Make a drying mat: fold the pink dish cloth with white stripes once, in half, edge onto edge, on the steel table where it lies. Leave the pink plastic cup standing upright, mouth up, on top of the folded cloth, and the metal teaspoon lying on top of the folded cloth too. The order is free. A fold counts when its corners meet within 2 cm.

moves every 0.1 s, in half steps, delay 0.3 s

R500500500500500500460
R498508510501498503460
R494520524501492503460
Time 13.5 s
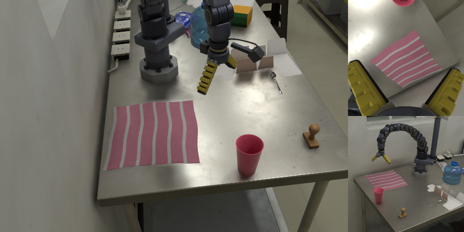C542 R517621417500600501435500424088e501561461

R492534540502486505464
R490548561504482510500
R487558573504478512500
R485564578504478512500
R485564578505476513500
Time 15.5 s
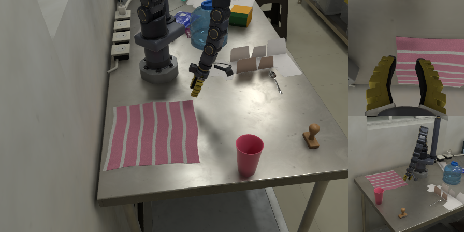C542 R504680486462592500500500400031e529584494

R502500501
hold
hold
R494506498501500503500
R486516496500500504500
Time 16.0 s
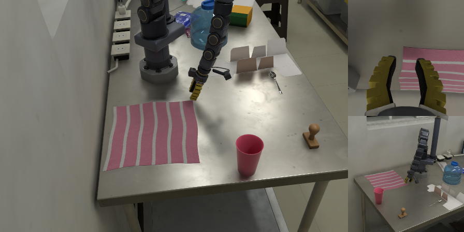C542 R504685488462592500500500400031e532591495

R484524496500500504500
R488526497
R494522500
R497516501499500502500
R500508500
R500504500
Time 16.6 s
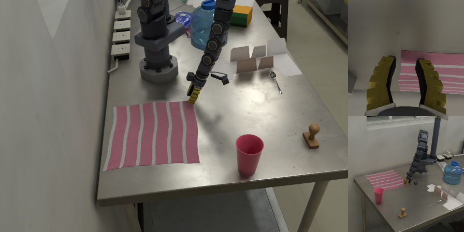C542 R501690487459591500500500400031e533598492

hold
hold
R500502500500500500469
hold
hold
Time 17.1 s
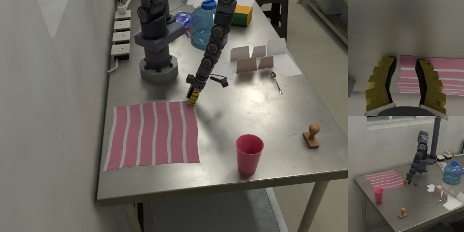C542 R501692487459591500500500400031e534599493

hold
hold
hold
R498486495501500498500
R495466487503500497500
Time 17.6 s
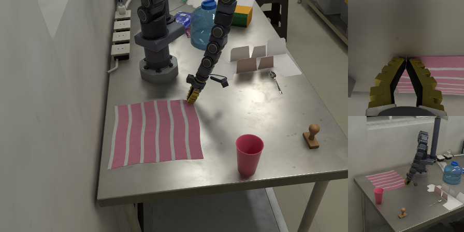C542 R501692487459591500500500400000e534599493

R490444472504502495500
R487430458503506493500
R488430441505506489500
R488436426508506486500
R488448415509508484500
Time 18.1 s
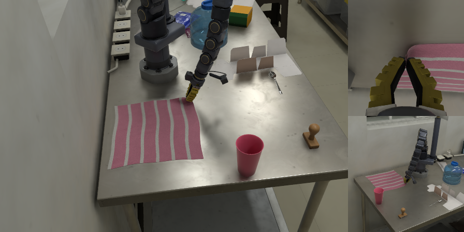C542 R499683483461592502499502400000e525586488

R489460407509508484500
R493478404510508482500
R495494403510510482500
R497506403510510482500
R499510413507508483500
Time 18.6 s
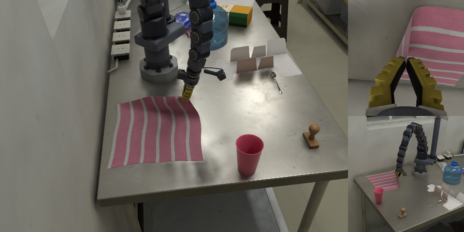C542 R497668461476596511493510401000e501574470

R498512436505506489500
R501508457503504493500
R501504477
hold
R502500501
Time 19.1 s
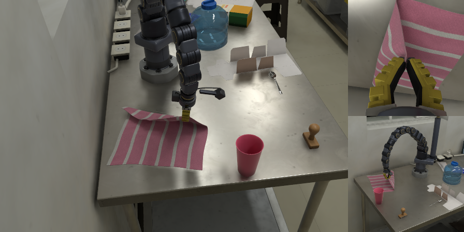C542 R496670440490598520487518403000e491581457

hold
hold
hold
hold
hold
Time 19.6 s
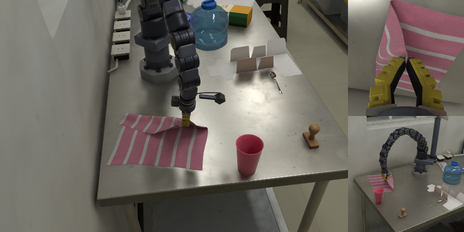C542 R496670437492598520487519403000e491582455

hold
hold
hold
hold
hold
hold
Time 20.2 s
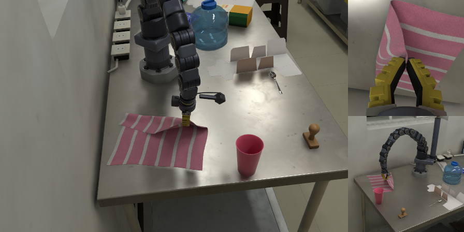C542 R496670437492598520487519403000e491582455

hold
hold
hold
hold
hold
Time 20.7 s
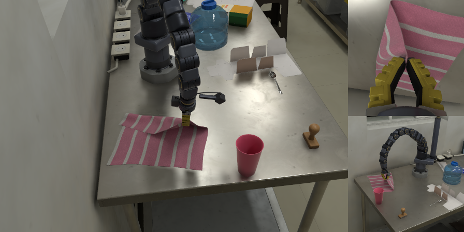C542 R496670437492598520487519403000e491582455

hold
hold
hold
hold
hold
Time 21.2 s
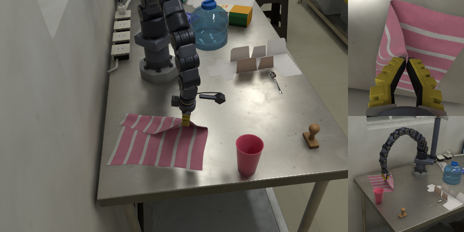C542 R496670437492598520487519403000e491582455

hold
hold
hold
hold
hold
hold
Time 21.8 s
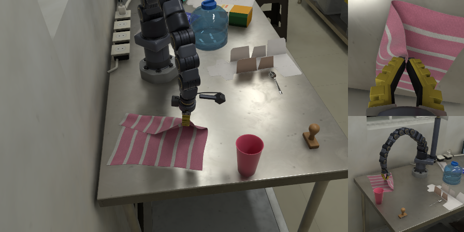C542 R496670437492598520487519403000e491582455

hold
hold
hold
hold
hold
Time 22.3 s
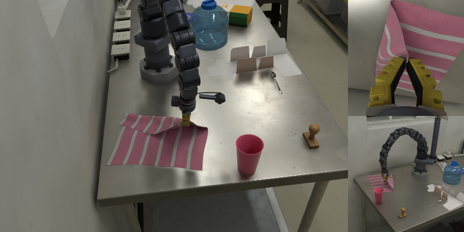C542 R496670437492598520487519403000e491582455

hold
hold
hold
hold
hold
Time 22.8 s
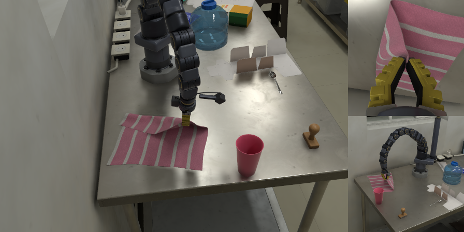C542 R496670437492598520487519403000e491582455

hold
hold
hold
hold
hold
hold
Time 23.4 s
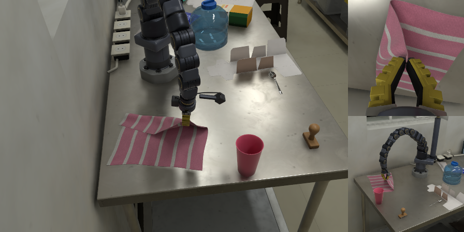C542 R496670437492598520487519403000e491582455

hold
hold
hold
hold
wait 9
R504492486502502496500
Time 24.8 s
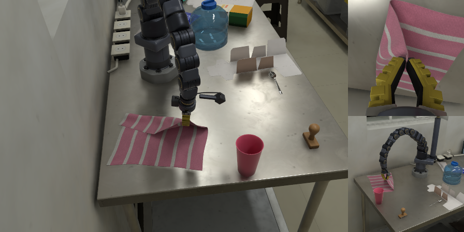C542 R496670437492598520487519403000e491582455

R508482471504502491500
R512474455505504487500
R512472451507504488500
R510476454505502489500
R509482467503502493500
R505492483502502496500
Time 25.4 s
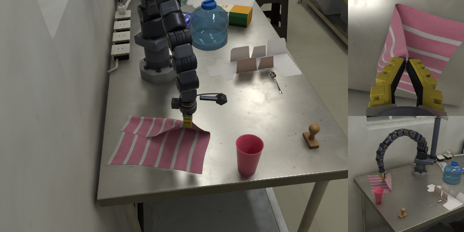C542 R498666430499597523486523404000e489583453

hold
R500500500
hold
hold
hold
hold
